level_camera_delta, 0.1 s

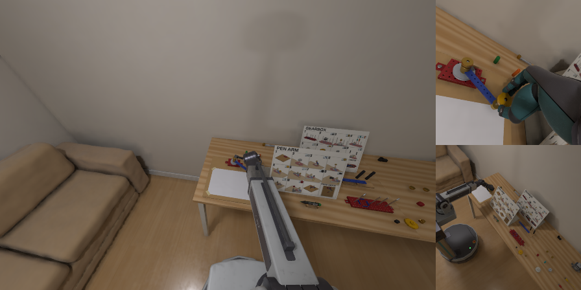R 216 784 633, -2 100 3, 49 -2 87, 27, tips 15 22 122, 24 64 123, 7 65 123, -8 29 64, -17 31 57. Base. Camera 872, 0 68 73, 100 0 0

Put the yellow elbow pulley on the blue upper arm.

R500502500500500500485t501512497i499494499m500494498r500500499l501500501 B500500500
